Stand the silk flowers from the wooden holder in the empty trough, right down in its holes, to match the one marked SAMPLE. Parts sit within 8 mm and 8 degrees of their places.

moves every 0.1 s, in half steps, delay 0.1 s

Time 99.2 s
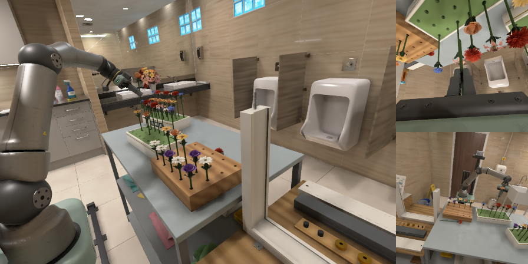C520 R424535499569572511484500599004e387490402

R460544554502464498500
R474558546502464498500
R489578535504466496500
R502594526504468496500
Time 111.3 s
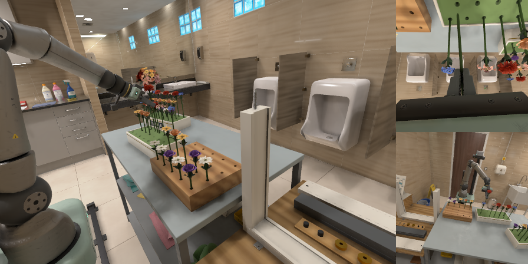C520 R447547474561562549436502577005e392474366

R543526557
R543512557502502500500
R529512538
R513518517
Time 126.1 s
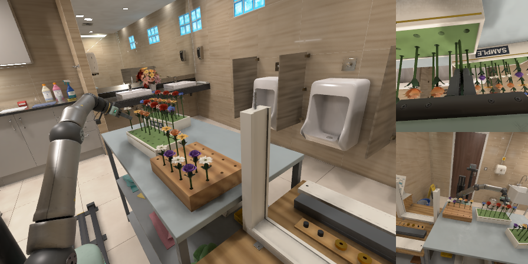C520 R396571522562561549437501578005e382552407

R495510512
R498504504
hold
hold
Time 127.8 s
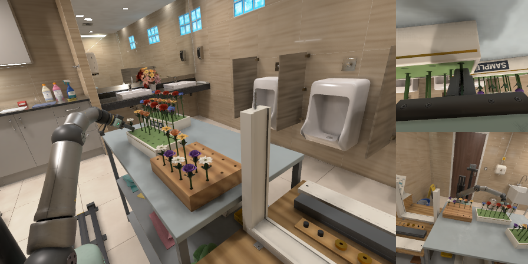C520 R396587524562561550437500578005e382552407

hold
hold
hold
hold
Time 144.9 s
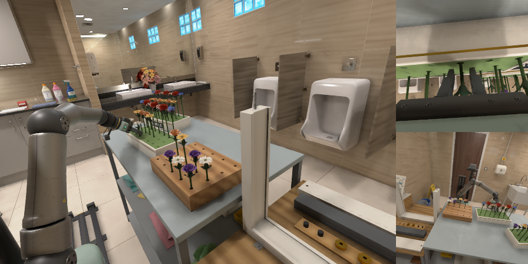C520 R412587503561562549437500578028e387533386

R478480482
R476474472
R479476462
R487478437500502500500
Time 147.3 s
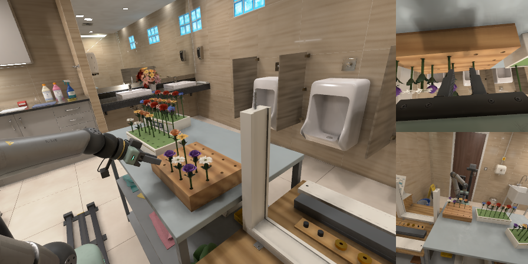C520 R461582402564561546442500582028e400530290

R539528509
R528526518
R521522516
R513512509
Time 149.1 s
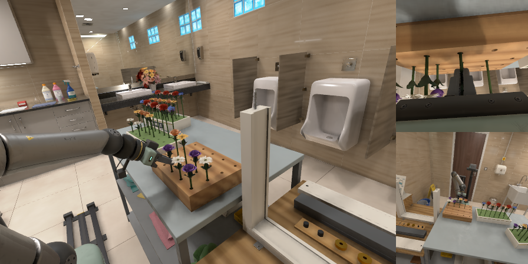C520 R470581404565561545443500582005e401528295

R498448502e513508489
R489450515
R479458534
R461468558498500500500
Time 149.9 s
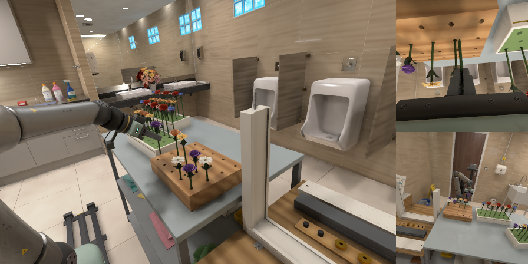C520 R455565426564563544443500582005e402522311

R437488584e488484575
R437490584500498500500
R435492584500496500500
R435492582
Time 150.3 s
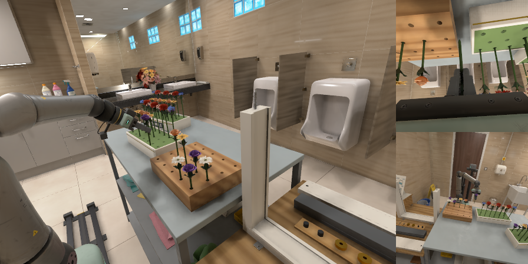C520 R441563445564563545442500581005e398519328

R435494582
R433494582500496500500
R433494582
R435494582
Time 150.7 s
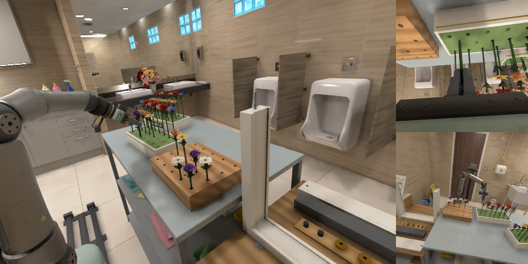C520 R426561463563563546441501580005e394519346

R437496584502498500500
R437496584502496500500
R437498586
R441502587500496500500e463530585
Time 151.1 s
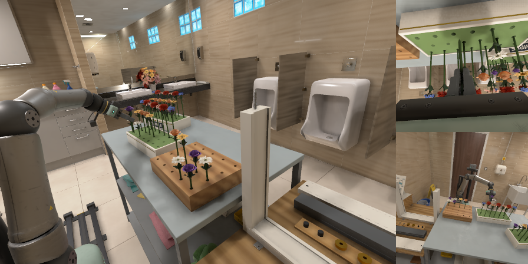C520 R412561482562563547439500580005e388523364

R447506589
R455510590502496498500
R469520589
R489530583504498498500
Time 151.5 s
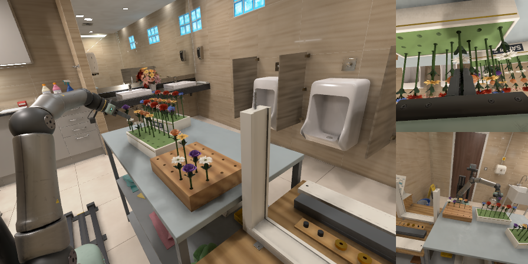C520 R403563502561563548438501578005e381533384

R504540572504498498500
R510540547
R506532526
R501516508
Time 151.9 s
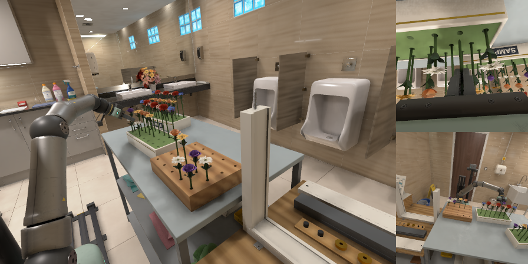C520 R404572513562561549437500578005e380540394

R500506502
hold
hold
R500512500
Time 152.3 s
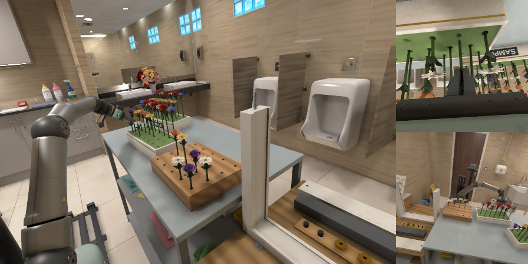C520 R404572513561561550437500578005e380540395

R502526500
R502536500
R500542500
R500544500
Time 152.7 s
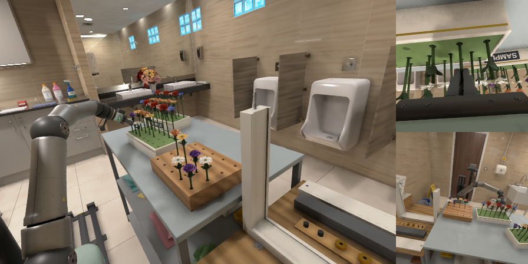C520 R404580513561561550437500578005e379540394

R500542500
R500532500
R500522500
hold
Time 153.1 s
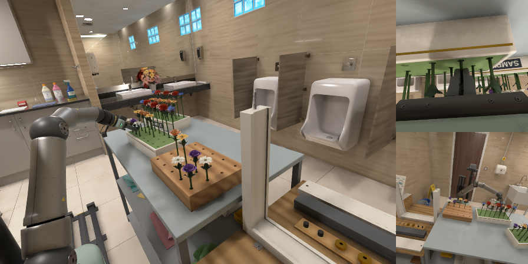C520 R404587513562561550437500578005e378541395

hold
hold
R500500500500500500523
hold
hold
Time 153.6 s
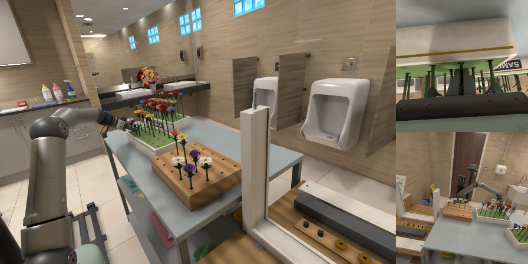C520 R404587513561561550437500578026e378541395

hold
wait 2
R489490493
R481480484
R476474472
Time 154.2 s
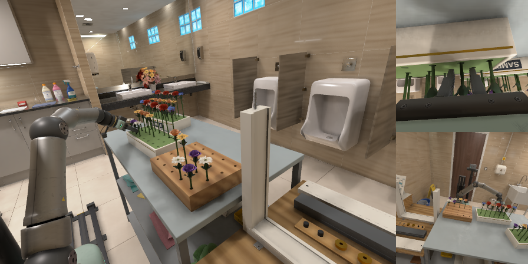C520 R402586512561561550437500578028e378539393

R479476462
R491480447498500502500
R508486433496500504500
R531490421496502504500
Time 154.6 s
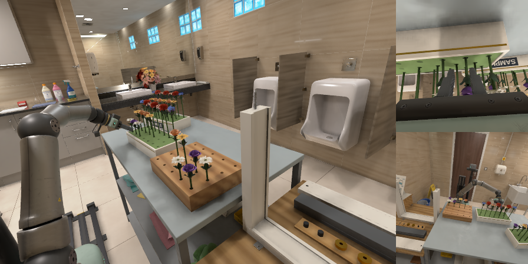C520 R399581502561562549437500578028e379532382

R549492416
R561494413498502502500
R563494414498502502500
R567494416
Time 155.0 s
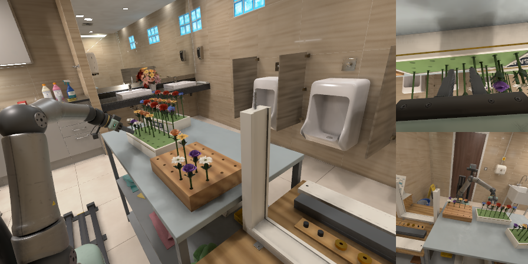C520 R410579483560564548438500578028e386523365

R567496416498504500500
R567496418
R567496418498502502500
R569496418498502502500
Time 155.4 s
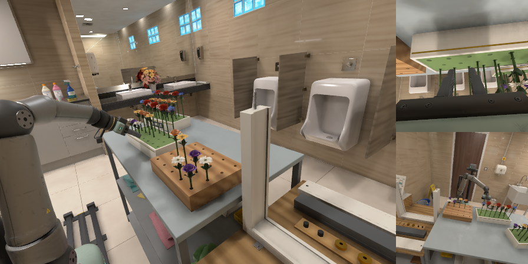C520 R425578465561565547439500579028e394519347

R571496420
R571496420498504500500
R571496420
R572500422e522506428
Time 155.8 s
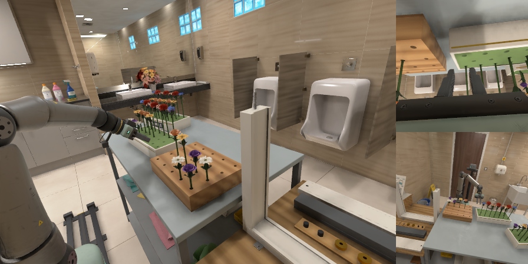C520 R441577446561565545441500580028e398519330

R574502423500504502500e520508432
R574504429e515508443
R577510435498504500500e508508455
R576518449
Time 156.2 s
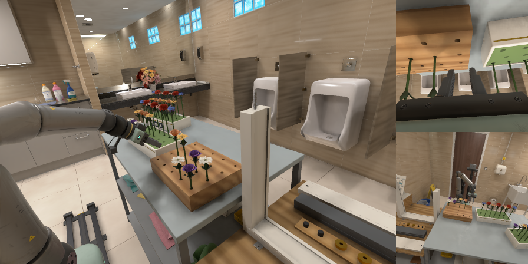C520 R457578430561566544442499581028e402520317

R570524468498502502500
R553528491
R537530511
R526528518
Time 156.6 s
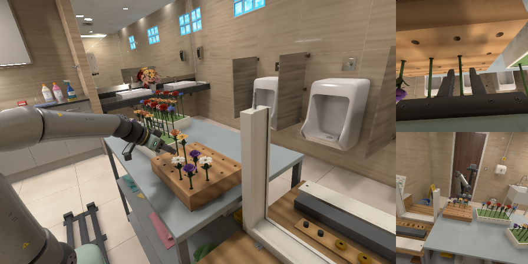C520 R471584425561567543443500582028e401520320

R519522514
R511512507
hold
hold
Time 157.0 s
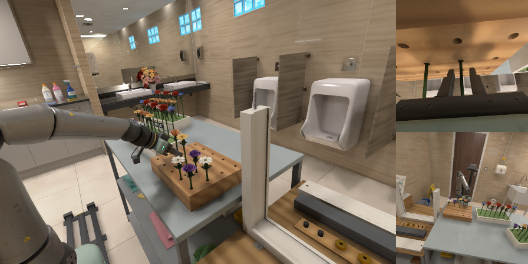C520 R474588427561567542443500582028e401519325

hold
R500500500500500500472
hold
hold
hold
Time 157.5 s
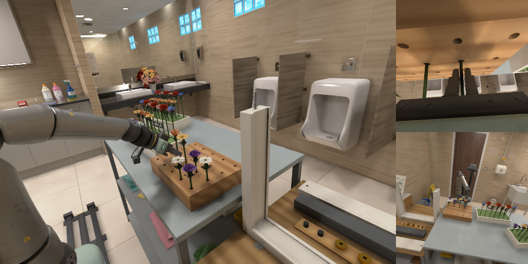C520 R474588427561567542443500582005e401519325

hold
hold
R500486500
R500470500
R500458500
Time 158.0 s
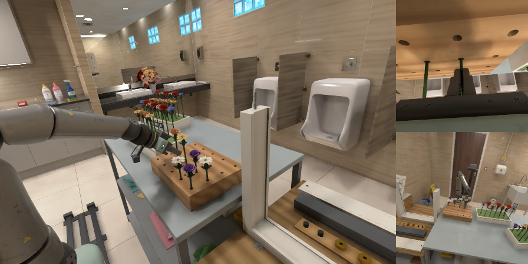C520 R474584427561567542443500582005e401519324

R498452500
R500446500
R498448502e509502489
R489454517e508500501
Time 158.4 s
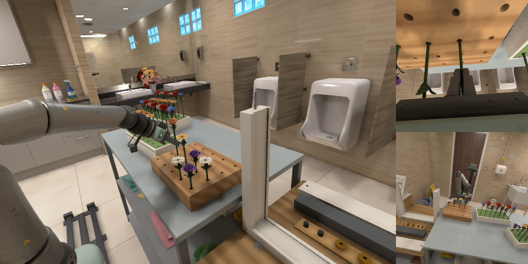C520 R474573427561567542443500582005e402520320

R477460536
R461470560
R448478579
R441484587500498500500
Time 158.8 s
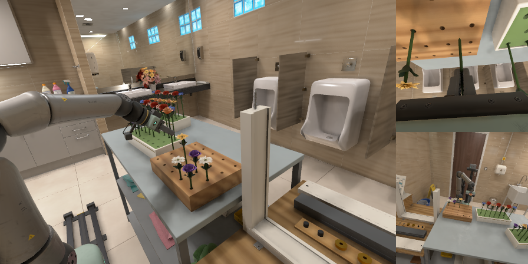C520 R466566440561567542443500582005e401519329

R441486587500496498500
R441486589504496496500
R442490591504494496500
R448498593502494498500
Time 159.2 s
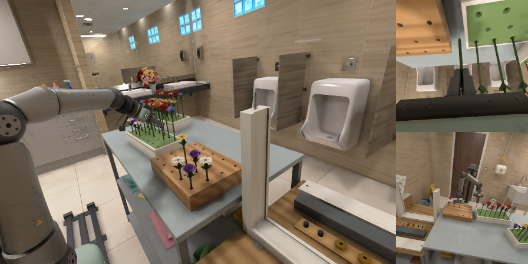C520 R453563460561565545440500580005e396519345

R454508596502494500500
R460518596500494500500
R467526585498496502500e473522583
R479530558
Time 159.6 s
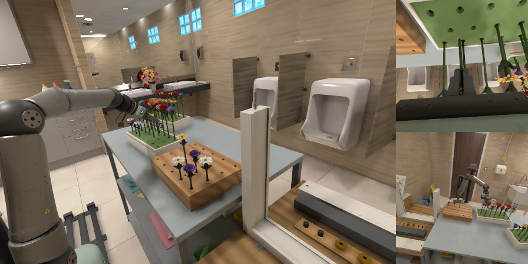C520 R444567480559566546438501578005e391523364

R489528531500498502500
R497516510
hold
hold
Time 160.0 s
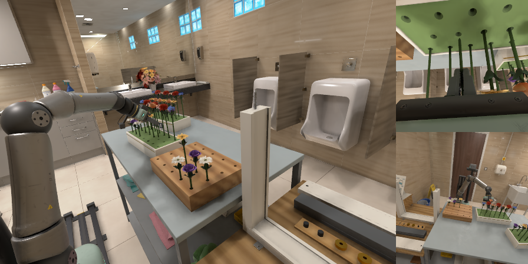C520 R443571484558567547437500578005e390524368

hold
R500512500
R500524500
R500536500
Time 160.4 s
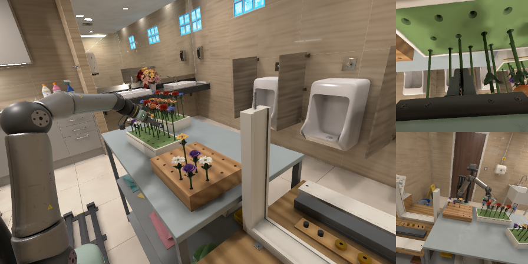C520 R443573484558567547437500578005e390524369

R500542498
R500544500
R500542500
R500532500
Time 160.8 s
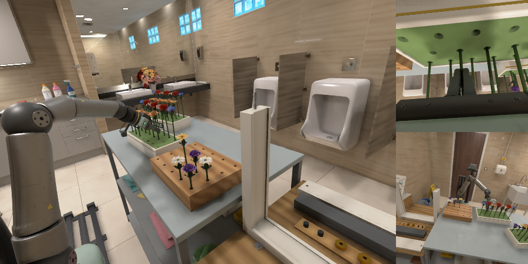C520 R443583484558567547437500578005e389525370

R500520500
R500510500
hold
R500500502
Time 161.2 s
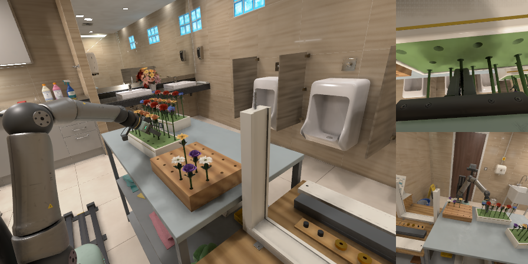C520 R443586484558567547437500578005e388525371

hold
R500500500500500500523
hold
hold
R500500500
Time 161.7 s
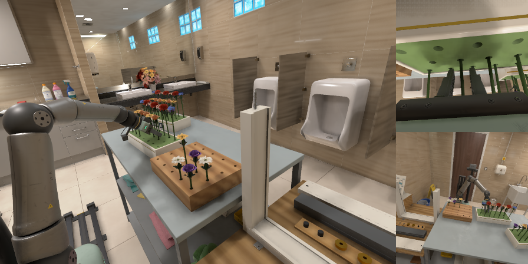C520 R443586484558567547437500578028e388525371

hold
hold
R491490493
R483480485
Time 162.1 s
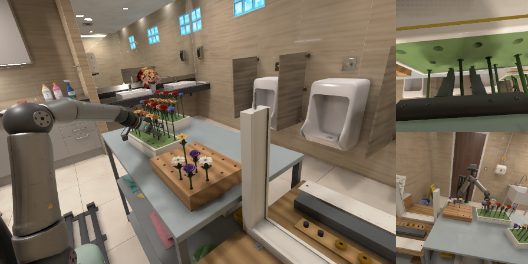C520 R442585483558567547437500578028e388525370

R480472478
R481472469500504500500
R493470444500512500500
R510472423500520500500
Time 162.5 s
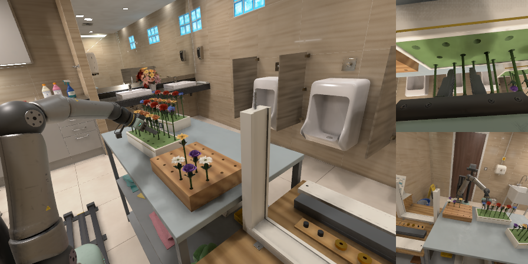C520 R439579475560567544440500580028e389522362

R528478409500526500500
R538488406500530500500
R548494406500532500500
R554500405498532500500
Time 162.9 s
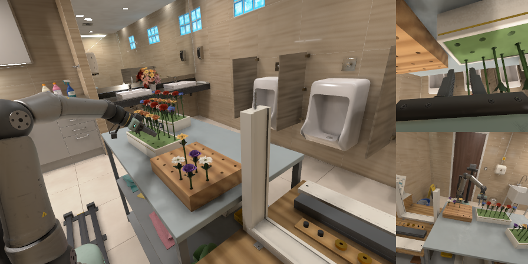C520 R446575455568566531459499591028e394519349

R558502407498532500500
R558504409500532498500
R559506411500532498500
R559508411500530500500
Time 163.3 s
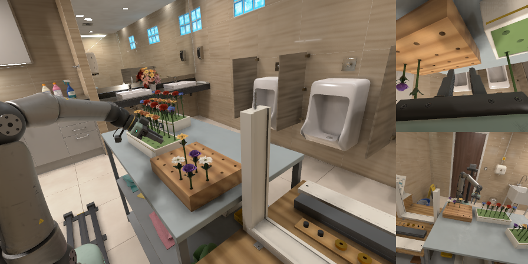C520 R459576434574566514482500598028e398518339

R561510413498530502500
R563514418498530502500
R563522432500528500500
R562530447500522500500
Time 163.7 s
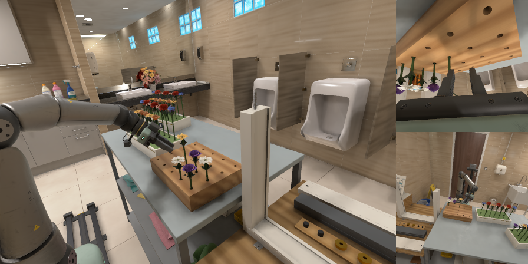C520 R473579416575567497504500600028e400518335

R552532470500512500500
R541532488
R530528497
R522522498
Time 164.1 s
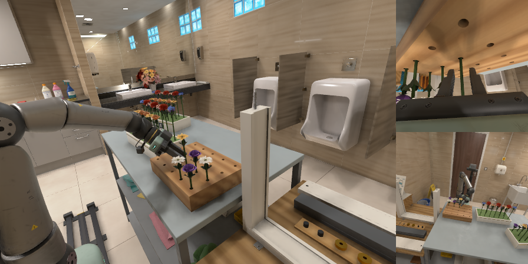C520 R483586412574567493510500600028e399519340

R512512499
hold
hold
R500498500500500500472
hold
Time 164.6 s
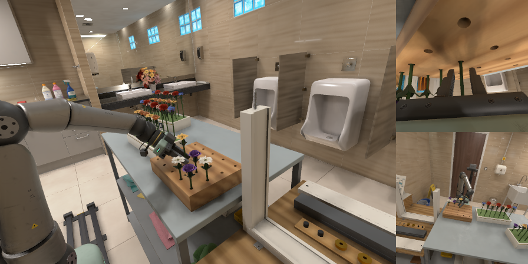C520 R484588412574567493509500600028e399519341

hold
hold
hold
hold
R500486502
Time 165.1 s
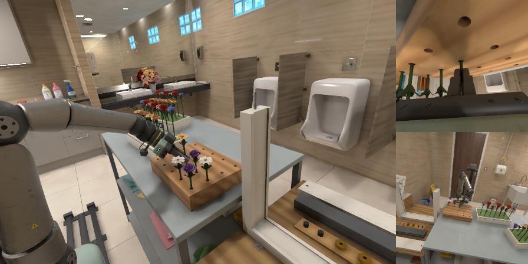C520 R484588412574567493509500600004e399519341

R500470502
R500458500500500500500
R500452500
R500448500
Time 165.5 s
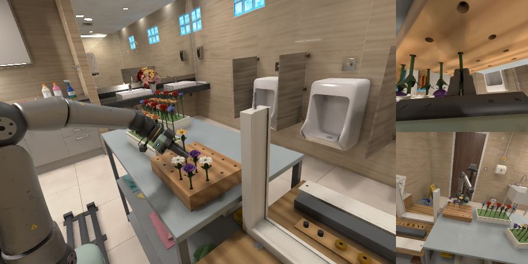C520 R484581412574567493509500600005e400518338

R498446502e509500483
R489446517500494500500
R475450538500486500500
R459456562500476498500
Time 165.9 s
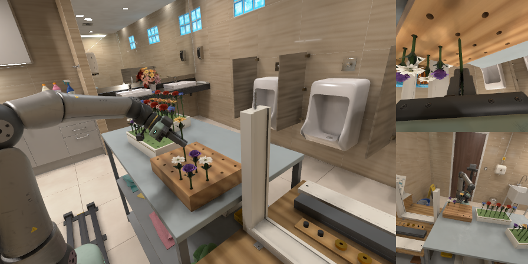C520 R482569415574567496506500600005e401518336

R449466583500468498500
R440478595500464500500
R438486600500464500500
R440494599502464498500
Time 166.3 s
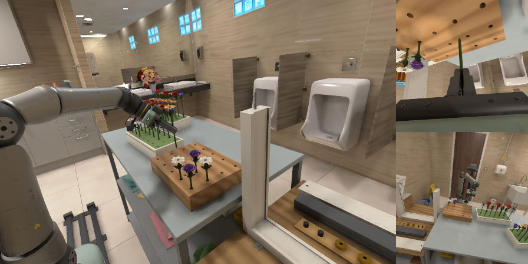C520 R471562434573567513482500598005e398519341

R440500599502462498500
R444506601500462500500
R449512603500464500500
R456524600500464500500
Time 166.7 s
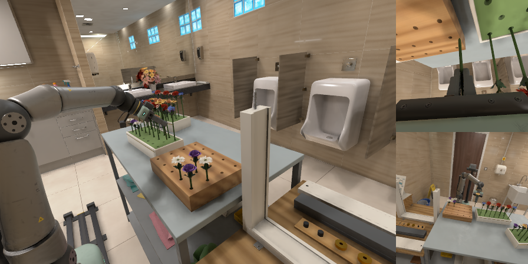C520 R458563456567566533455501589005e395519351

R466532591500466502500
R481536564500478502500
R491534533500488500500e488506523
R497520510
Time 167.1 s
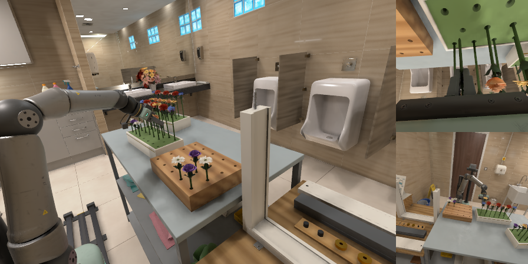C520 R452569473559567546438501579005e392521360

hold
hold
hold
R500512500
